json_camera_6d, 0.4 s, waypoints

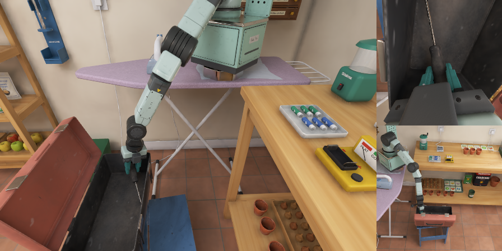R -245 191 844, -22 82 52, -85 10 -51, 33. Camera 1224, 0 -81 -59
{"arm": {"position": [-0.245, 0.191, 0.844], "rotation": [0.476, 0.557, -0.681, -0.852, 0.100, -0.514], "gripper": 0.033}}

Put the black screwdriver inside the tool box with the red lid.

{"arm": {"position": [-0.246, 0.199, 0.847], "rotation": [0.483, 0.550, -0.681, -0.847, 0.096, -0.523], "gripper": 0.070}}
